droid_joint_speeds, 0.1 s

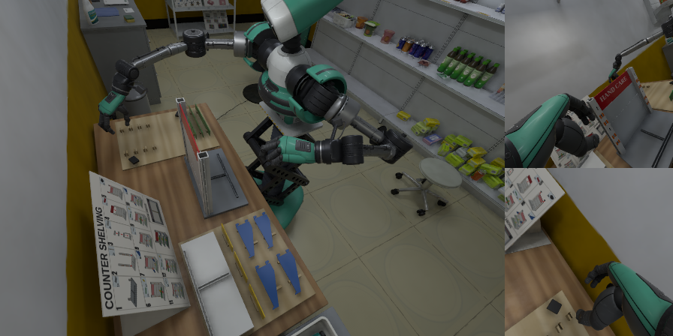R joints 95 30 -89 61 82 -51 9, 702 -137 950, 2 0 -100, 91 41 2, 50, tips 14 15 125, 24 80 125, 6 79 125, -10 40 66, -22 39 59. L joints 123 138 -93 135 131 -61 -35, 305 351 1097, 35 -40 -85, -75 43 -51, 24, tips 15 -27 124, 24 -66 126, 6 -66 125, -10 -40 66, -22 -39 60. Torso joints 246. Base. Camera 598 728 1582, -35 -56 -75, -89 44 9

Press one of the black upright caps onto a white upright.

[-0.19, -0.08, -0.36, -0.16, 0.07, 0.48, 0.01, 0.48, 0.000, 0.000, 0.000, 0.000, 0.000, 0.000, 0.000, 0.000, 0.000, 0.000, 0.000, 0.000, 0.000, 0.000, 0.000, 0.00, -0.01, 0.01, 0.00, 0.00, 0.00, 0.01, 0.75, 0.000, 0.000, 0.000, 0.000, 0.000, 0.000, 0.000, 0.000, 0.000, 0.000, 0.000, 0.000, 0.000, 0.000, 0.000, -0.004, 0.000, 0.000, 0.00]
